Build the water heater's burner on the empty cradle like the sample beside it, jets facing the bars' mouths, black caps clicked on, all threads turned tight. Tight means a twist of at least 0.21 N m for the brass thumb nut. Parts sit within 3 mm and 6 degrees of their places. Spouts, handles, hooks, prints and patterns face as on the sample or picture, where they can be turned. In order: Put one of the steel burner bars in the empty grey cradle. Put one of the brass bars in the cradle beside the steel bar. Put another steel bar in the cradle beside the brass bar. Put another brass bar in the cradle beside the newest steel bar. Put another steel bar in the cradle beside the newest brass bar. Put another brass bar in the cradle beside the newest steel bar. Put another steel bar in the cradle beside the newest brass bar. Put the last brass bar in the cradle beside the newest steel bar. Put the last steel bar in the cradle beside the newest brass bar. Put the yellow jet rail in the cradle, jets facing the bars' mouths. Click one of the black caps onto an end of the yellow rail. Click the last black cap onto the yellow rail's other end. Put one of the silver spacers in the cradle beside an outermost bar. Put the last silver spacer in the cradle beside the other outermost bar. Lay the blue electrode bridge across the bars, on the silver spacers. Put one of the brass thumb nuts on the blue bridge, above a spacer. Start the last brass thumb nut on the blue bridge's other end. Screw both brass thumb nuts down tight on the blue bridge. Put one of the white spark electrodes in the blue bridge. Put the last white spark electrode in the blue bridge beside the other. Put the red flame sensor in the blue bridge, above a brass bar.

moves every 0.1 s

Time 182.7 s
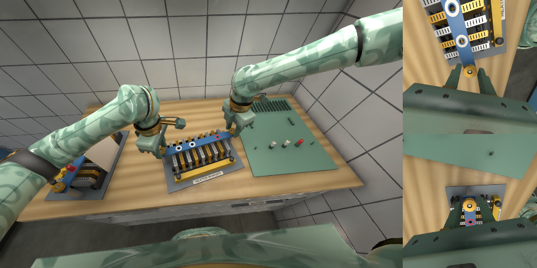C552 R529602337500600501559501420037e585511310 L464603313500600500497500400037e402572284

R500500500500442501500 L500500499500442500500
R500500499500442500500 L500500499500442500500e493485504
R500500499500443500500 L500499500500443499500
R500500500500442501500 L499499500500442499500
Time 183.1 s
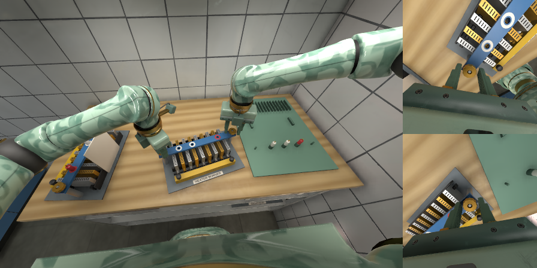C552 R529603337500600500600500494037e590519310 L464604313501600500575500434037e399565286

R500499500501442501500 L500500499499442500500
R500499499501442500500 L500500499499443500500e496486504
R500500499500443500500 L500499499500443500500
R499500500500443500500 L500499499500442500500
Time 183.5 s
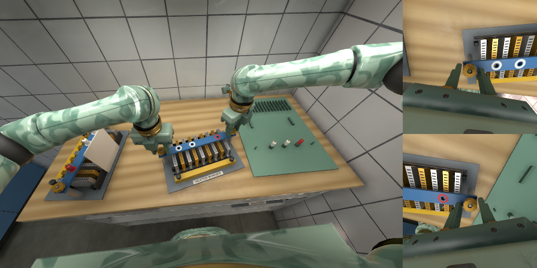C552 R529602337500600500569500573037e593525310 L464603312500600500599500515037e397557288

R500499500500442500500e503510500 L500499500500442500500e497486502
R500500499500442500500 L500499500500442500500
R500500499501442501500 L500499499499443499500
R500500500501442501500 L500500499499443499500
